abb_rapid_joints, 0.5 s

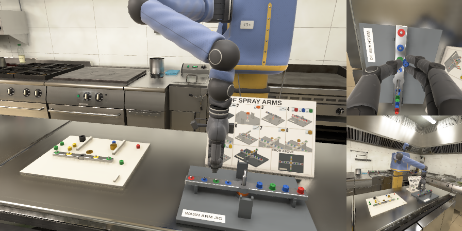R joints 90 30 -110 85 -71 2 -33, 842 -181 118, -1 0 -100, -100 2 1, 7, tips 0 -15 177, 15 14 178, -15 15 178. Torso joints 898. Base. Camera 1563 -193 565, -92 -17 -36, -18 98 0
MoveAbsJ [90.3,29.6,-109.7,85.1,-71.1,2.0,-33.0], vmax, fine, tool0;
g_MoveTo 7.2;
Set_thumb [0.0,-15.4,176.7];
Set_index [15.2,13.7,178.2];
Set_middle [-15.2,14.9,177.8];
Set_torso [898.4];
Set_base [0.0,0.0,0.0];

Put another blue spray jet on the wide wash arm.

MoveAbsJ [89.4,24.7,-110.2,81.0,-69.8,2.2,-31.2], vmax, fine, tool0;
g_MoveTo 0.0;
Set_thumb [0.0,-13.7,175.9];
Set_index [15.2,12.7,177.6];
Set_middle [-15.2,13.6,177.2];
Set_base [0.0,-0.1,0.0];
